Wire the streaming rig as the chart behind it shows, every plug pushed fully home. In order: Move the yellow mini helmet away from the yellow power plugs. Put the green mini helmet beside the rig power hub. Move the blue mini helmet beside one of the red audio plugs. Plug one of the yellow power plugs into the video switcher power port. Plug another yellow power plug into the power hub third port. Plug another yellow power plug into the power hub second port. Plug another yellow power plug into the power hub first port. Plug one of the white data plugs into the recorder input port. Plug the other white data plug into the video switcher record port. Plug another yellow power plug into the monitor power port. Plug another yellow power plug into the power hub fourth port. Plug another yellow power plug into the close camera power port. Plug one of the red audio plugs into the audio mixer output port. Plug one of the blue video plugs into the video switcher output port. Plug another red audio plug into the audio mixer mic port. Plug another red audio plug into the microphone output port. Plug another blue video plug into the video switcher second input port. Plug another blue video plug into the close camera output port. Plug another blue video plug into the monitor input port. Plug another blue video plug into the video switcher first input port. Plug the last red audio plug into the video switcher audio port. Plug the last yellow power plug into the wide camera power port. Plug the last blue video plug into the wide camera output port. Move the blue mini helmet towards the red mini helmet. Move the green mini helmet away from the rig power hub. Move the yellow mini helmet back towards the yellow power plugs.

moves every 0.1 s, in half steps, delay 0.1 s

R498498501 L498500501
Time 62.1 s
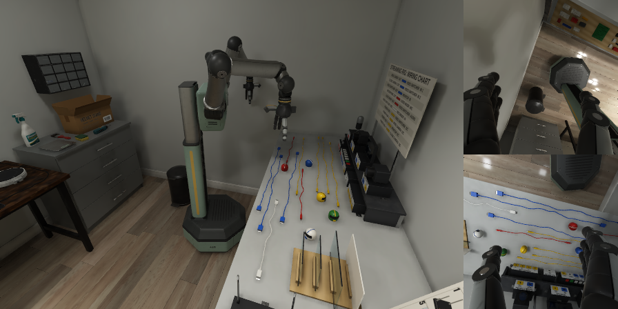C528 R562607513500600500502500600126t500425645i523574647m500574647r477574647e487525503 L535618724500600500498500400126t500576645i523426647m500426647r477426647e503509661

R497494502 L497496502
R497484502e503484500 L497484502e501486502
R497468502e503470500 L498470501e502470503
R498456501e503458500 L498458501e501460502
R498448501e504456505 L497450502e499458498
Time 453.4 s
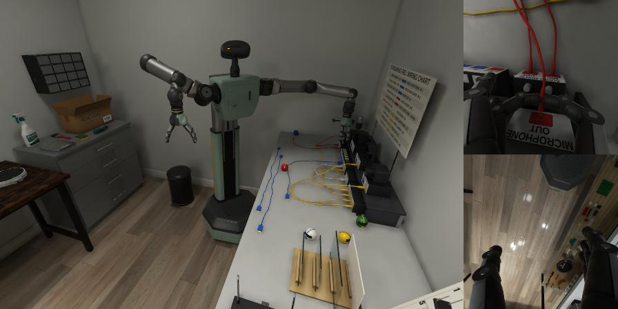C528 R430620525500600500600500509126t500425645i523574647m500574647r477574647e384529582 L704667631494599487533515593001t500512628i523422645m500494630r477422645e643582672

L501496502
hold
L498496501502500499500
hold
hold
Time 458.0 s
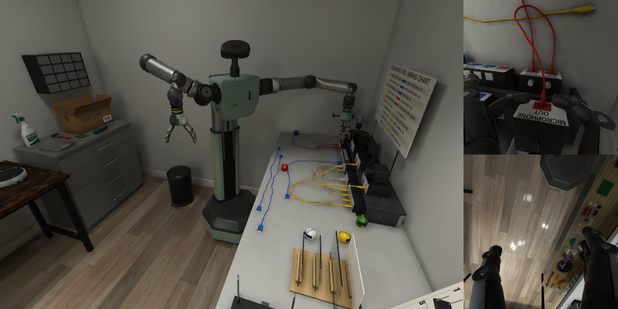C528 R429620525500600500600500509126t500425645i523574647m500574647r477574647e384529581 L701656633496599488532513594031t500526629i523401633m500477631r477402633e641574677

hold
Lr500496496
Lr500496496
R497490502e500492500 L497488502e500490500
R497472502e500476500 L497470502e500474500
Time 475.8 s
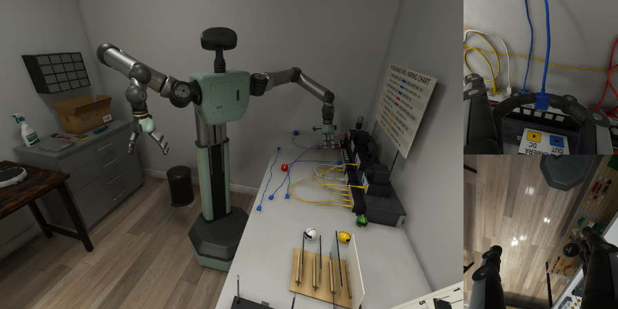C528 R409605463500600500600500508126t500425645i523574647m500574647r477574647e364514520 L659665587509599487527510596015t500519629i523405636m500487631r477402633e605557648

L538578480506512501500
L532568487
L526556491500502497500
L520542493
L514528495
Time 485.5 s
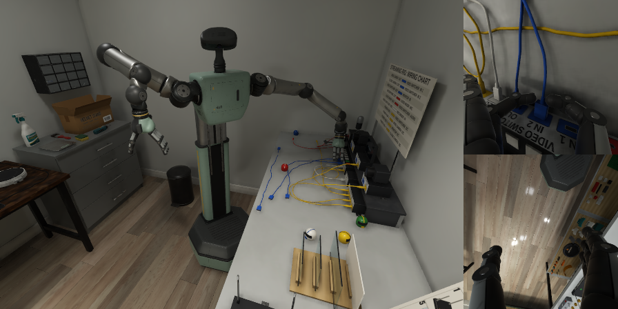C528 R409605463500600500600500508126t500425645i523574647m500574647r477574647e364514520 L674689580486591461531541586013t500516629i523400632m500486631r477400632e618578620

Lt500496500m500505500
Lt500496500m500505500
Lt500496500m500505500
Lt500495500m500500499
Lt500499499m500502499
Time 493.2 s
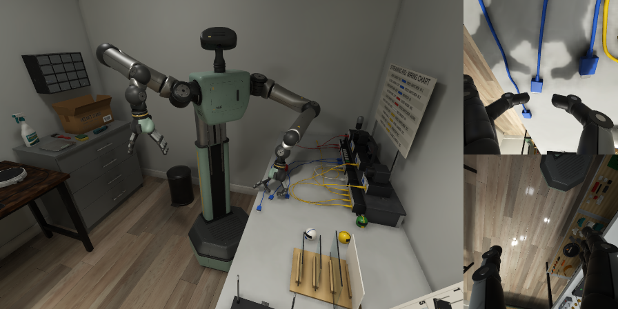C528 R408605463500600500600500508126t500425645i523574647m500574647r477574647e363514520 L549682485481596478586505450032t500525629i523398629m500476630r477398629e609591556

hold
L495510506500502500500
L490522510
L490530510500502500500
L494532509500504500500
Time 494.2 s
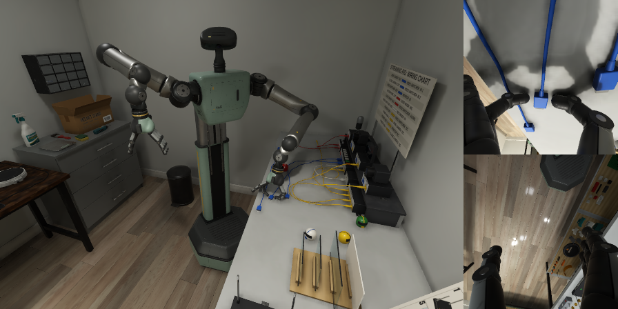C528 R408605463500600500600500508126t500425645i523574647m500574647r477574647e363514520 L547690487481596478585504447031t500525627i523398629m500476630r477398629e608595556

Lm500501500
Lt500498500i500501501m500507498r500501501
Lt500490497i500503503m500518492r500503502
Lt500482492i500506505m500528482r500504504
Lt500478489i500508506m500529479r500506505
Lt500481491i500506505m500526483r500506505
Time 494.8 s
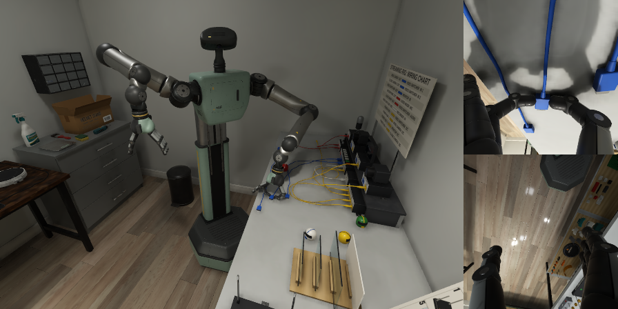C528 R408605463500600500600500508126t500425645i523574647m500574647r477574647e363514520 L547690487481596478585504447017t500520626i523402633m500486626r477400631e607596556

L496496505t500479490i500506505m500527482r500506505
L498488504t500479489i500507505m500528480r500507505
L500478503t500478487m500530477r500507504
L501468502t500481489i500505503m500528480r500507504
L500462503t500485491i500506504m500525484r500507504
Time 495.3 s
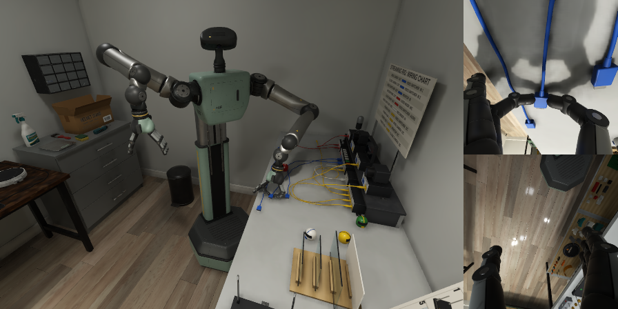C528 R408605463500600500600500508126t500425645i523574647m500574647r477574647e363514520 L547687487481596478585505447015t500518628i523410639m500485629r477411639e608594556

L501462502t500488494i500507504m500520488r500507504
L501474502t500491495m500517490r500507504
Li500502501r500507503
Lt500490495i500501500r500506503
hold
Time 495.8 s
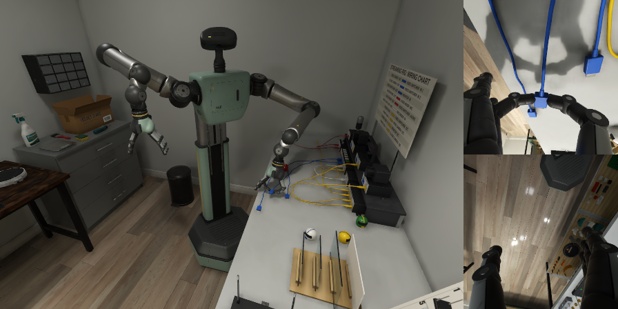C528 R408605463500600500600500508126t500425645i523574647m500574647r477574647e363514520 L547681487481596478585505447015t500518628i523417643m500485629r477420644e609591556

Li500493495r500493497
Li500481487r500481489
Li500480485r500479486
Lr500481486
hold
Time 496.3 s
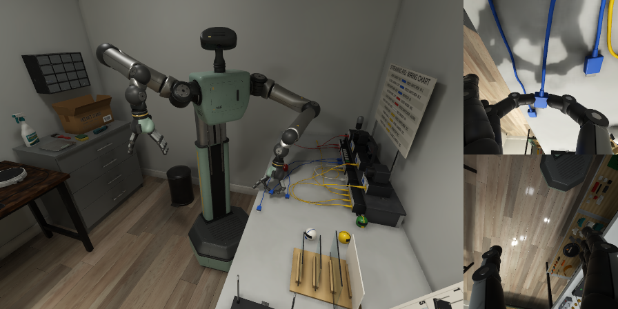C528 R408605463500600500600500508126t500425645i523574647m500574647r477574647e363514520 L547681487481596478585505447015t500518628i523401632m500485630r477405635e609591556

hold
hold
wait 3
L515474504498496501500
L532450504498492501500
L546444506500480500500
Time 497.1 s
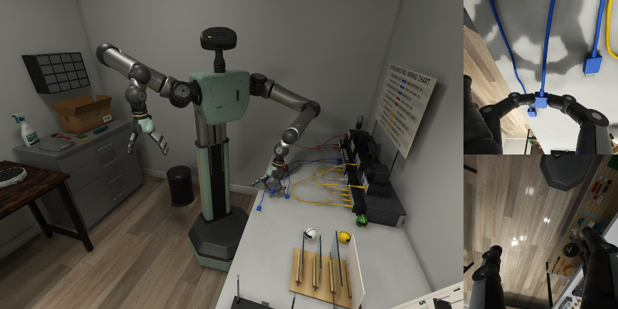C528 R408605463500600500600500508126t500425645i523574647m500574647r477574647e363514520 L548679487481596478585505448015t500518628i523398628m500485630r477397628e610590557

L556452509500464500500
L566460509499456498500
L569466507499454498500e522472534
L570472509499454498500
L572478507499454498500
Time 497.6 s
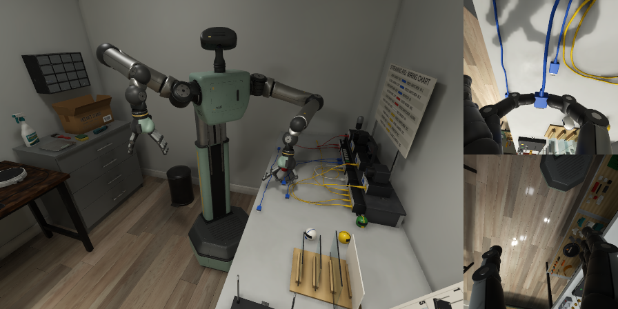C528 R409605463500600500600500508126t500425645i523574647m500574647r477574647e363514520 L564667488489595472597505478015t500518628i523398628m500485630r477397628e616583566

L572482507499454498500
L573482506499454498500
L573482506499454498500
L573482506499454498500
L572482507499454498500
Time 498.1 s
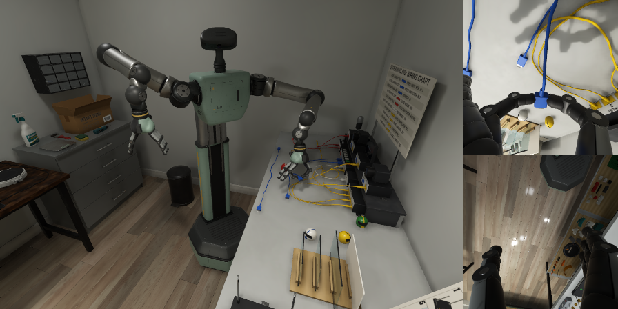C528 R409605463500600500600500508126t500425645i523574647m500574647r477574647e363514520 L585662489503595470597504522015t500518628i523398628m500485630r477397628e620579574

L572484507499454498500
L572484507499454498500
L572482505499454498500e503484500
L572482505499454498500e503472493
L572482505500454497500e503460488
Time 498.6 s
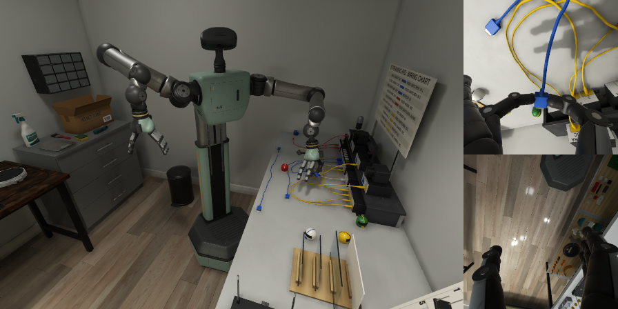C528 R409605463500600500600500508126t500425645i523574647m500574647r477574647e363514520 L605657491516595473579504562015t500518628i523398628m500485630r477397628e621576577

L575484505500454497500e501464484
L577484504499456498500e498472484
L587488504499462498500e499474488
L596492503499470498500e499486491
L596508497499482498500e497502490
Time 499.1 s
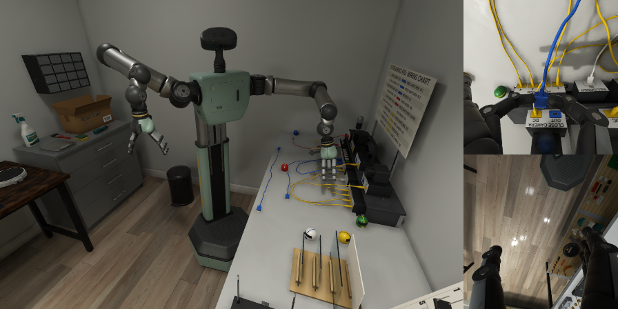C528 R409605463500600500600500508126t500425645i523574647m500574647r477574647e363514520 L627654491527595482547504588015t500518628i523398628m500485630r477397628e621567575

L591526496500490500500e496508484
L571542496e493520480
L547550493e492530479
L528544495e492528479
L519530496
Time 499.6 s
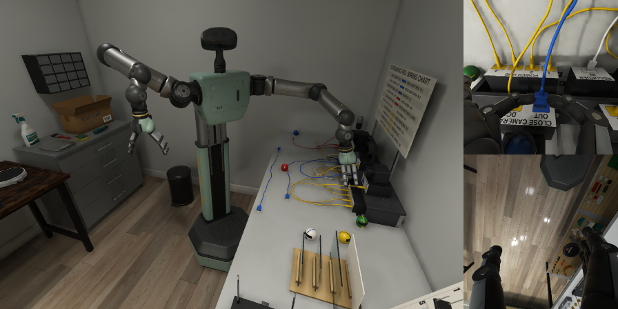C528 R409605463500600500600500508126t500425645i523574647m500574647r477574647e363514521 L649662489528595485538504592015t500518628i523398628m500485630r477397628e620571570

L509514499499500498500
hold
L500498503
hold
L501500502
L513498501499500498500
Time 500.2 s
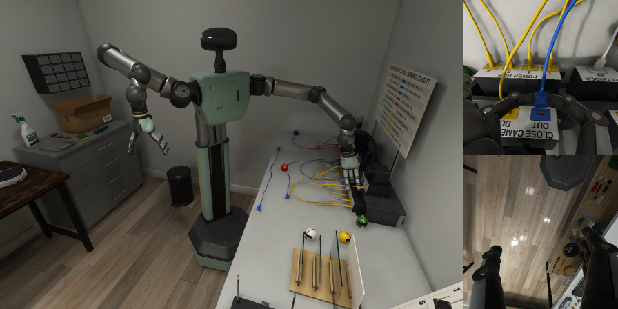C528 R409605463500600500600500508126t500425645i523574647m500574647r477574647e363514521 L652667488528595485538504592015t500518628i523398628m500485630r477397628e619573569

L522496499498502497500
L520494498
L513496498
L506498498
L504498499
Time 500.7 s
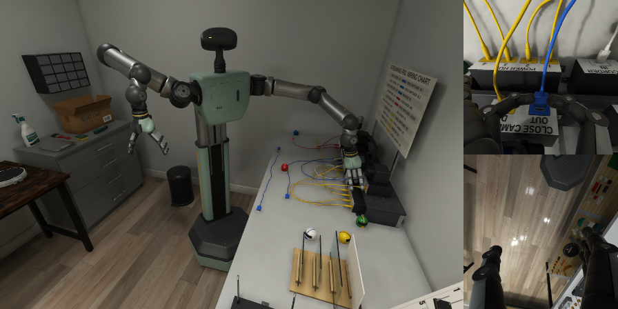C528 R409605463500600500600500508126t500425645i523574647m500574647r477574647e363514521 L656666487530594483539504592015t500518628i523398628m500485630r477397628e619573568

L506498501
L506498501
L506498501
L507498500
L510498500
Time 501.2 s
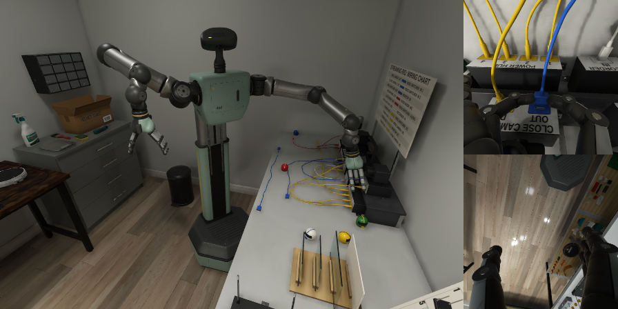C528 R409605463500600500600500508126t500425645i523574647m500574647r477574647e363514521 L657666487529594484539504592015t500518628i523398628m500485629r477397628e619573567

L513498501
L514500502
L514500502
hold
hold
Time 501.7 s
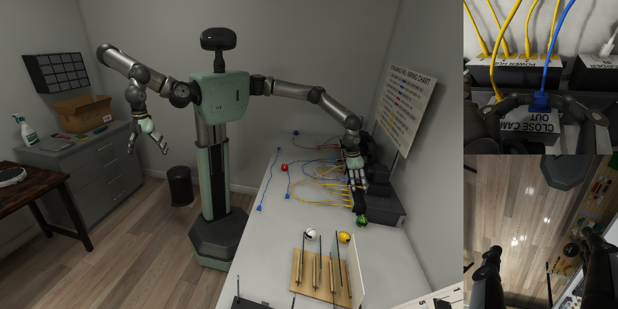C528 R408605463500600500600500508126t500425645i523574647m500574647r477574647e363514520 L658666487529594483540504592015t500518628i523398628m500485629r477397628e618573566

L510500503
L507500503
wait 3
L504498502t500492496i500499500m500513493
L498496501t500497499m500505498
L494498502501498504500t500501500i500501500m500500501
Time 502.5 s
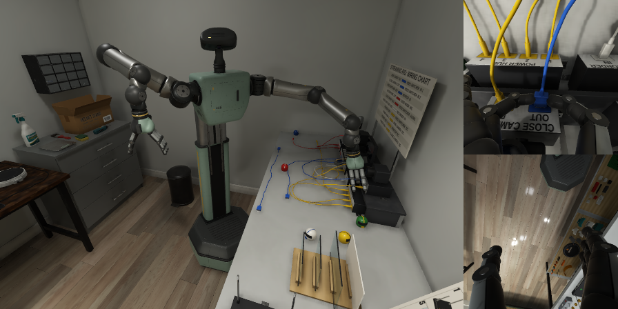C528 R408605463500600500600500508126t500425645i523574647m500574647r477574647e364514520 L658666487530594483539504592015t500518628i523397628m500485629r477397628e618573567

L487500502501496509500i500500499m500499500
L481502504503494510500t500501500i500500499
L480502502503494510500i500500499m500500499
L487504502i500499500
L495504504t500501500
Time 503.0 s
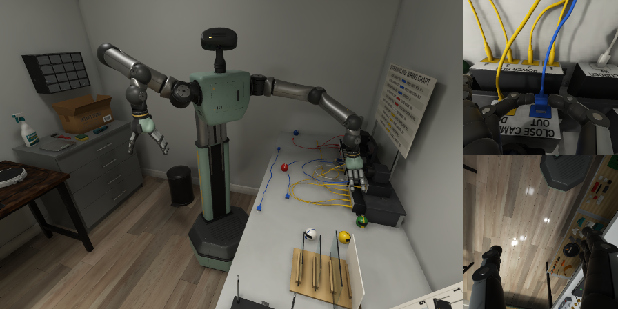C528 R409605463500600500600500508126t500425645i523574647m500574647r477574647e364514521 L655667487523596486535505593018t500519628i523399629m500484630r477397628e618574565

L500504503i500499499
Lm500499500
L500498503m500498501r500501501
Li500499500
hold
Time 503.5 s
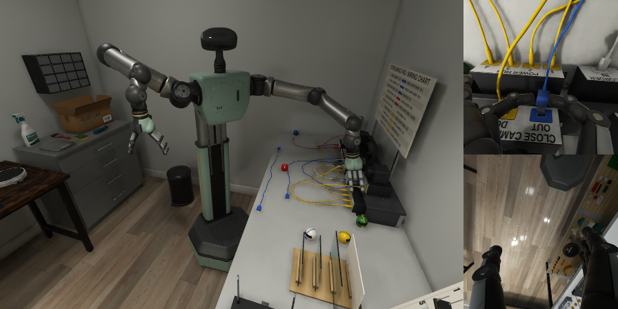C528 R409605463500600500600500508126t500425645i523574647m500574647r477574647e363514521 L654668487523596486535505594019t500520628i523398629m500483630r477397628e618574564

hold
Lt500500501
Lt500496501m500503500
Lt500495500m500505500
Lt500495500
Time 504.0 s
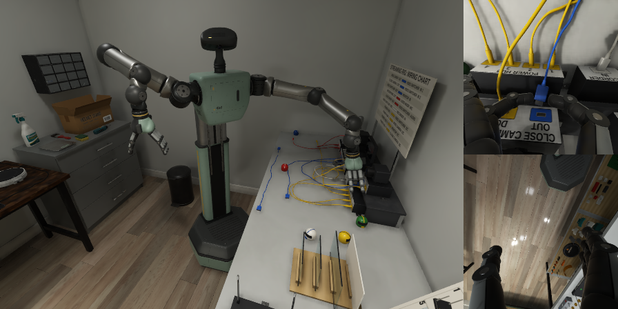C528 R409605463500600500600500508126t500425645i523574647m500574647r477574647e363514521 L655668487523596486535505594018t500519629i523397629m500483631r477397629e618574564

Lt500496500m500505500
Lt500497500m500505500
Lt500497500m500505500
Lt500497500m500505500
Lt500496500m500505500
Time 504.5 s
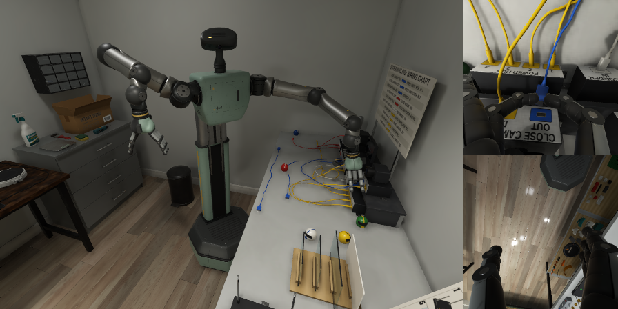C528 R409605463500600500600500508126t500425645i523574647m500574647r477574647e363514521 L654668487523596486535505594006t500514629i523397629m500490631r477397629e618574564

Lt500496500m500505500
Lt500496500
Lt500495500
Lt500495500
L501498502t500498498i500502501m500504498r500502502
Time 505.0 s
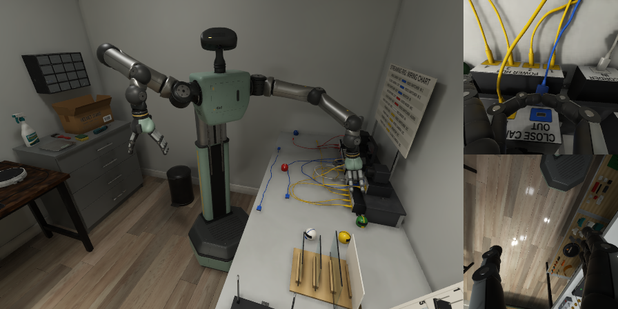C528 R409605463500600500600500508126t500425645i523574647m500574647r477574647e363514521 L655668487523596486535505594000t500509630i523397629m500494631r477397629e618574564

L506498501i500504503m500505497r500506505
L508498501t500499498i500504504r500506505
L510500500i500506505r500506505
L514500499i500506505m500504498r500506504
L514498499i500505504
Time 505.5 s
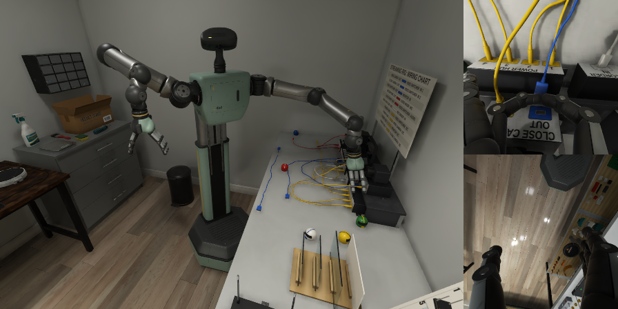C528 R409605463500600500600500508126t500425645i523574647m500574647r477574647e363514521 L657668486523596486535505594000t500509629i523403634m500495631r477404634e617574563

L510498500i500504503r500503502
L507498503m500503498r500503502
L502498503
L497498502t500499499
L497498502r500503502
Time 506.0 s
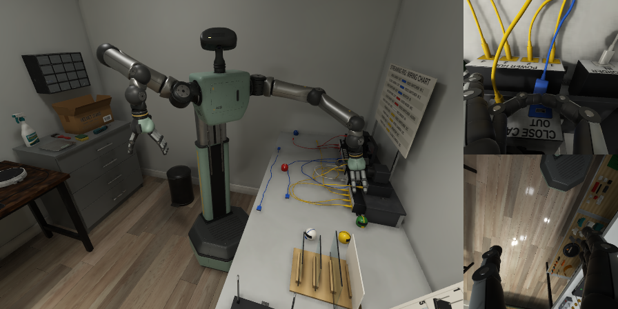C528 R408605463500600500600500508126t500425645i523574647m500574647r477574647e363514521 L658668486523596486536505593000t500509629i523407637m500495631r477406636e617574562

hold
L498498504
hold
hold
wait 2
L498500501
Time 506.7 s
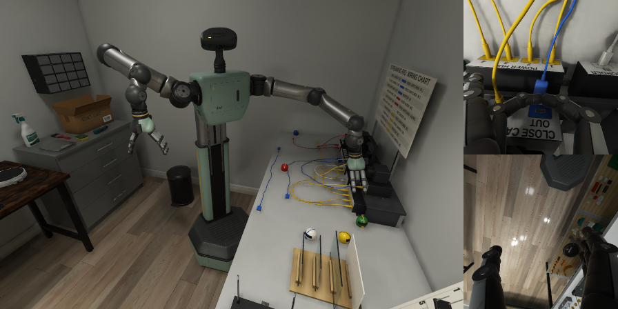C528 R409605463500600500600500508126t500425645i523574647m500574647r477574647e363514521 L657668486523596486535505593000t500510629i523408637m500495630r477407637e617574563

hold
Lt500499499m500502499
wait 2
L481484508500500503500t500500499m500501499r500501501
L464470516497502507500t500504500i500496497m500495500r500497498
L462472520490512520500t500509500i500491493m500488500r500491493
L468484521483522534500t500510500i500490492m500487500r500490492
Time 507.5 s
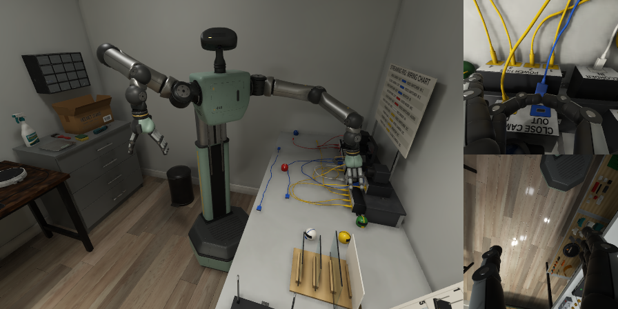C528 R409605463500600500600500508126t500425645i523574647m500574647r477574647e363514521 L652664488519597484537508593000t500511629i523406636m500493630r477407636e619573567

L474500519482526540500t500507500
L476512515484524539500
L478522511488516528500t500501500m500499500
L480526510493510517500
L487516507
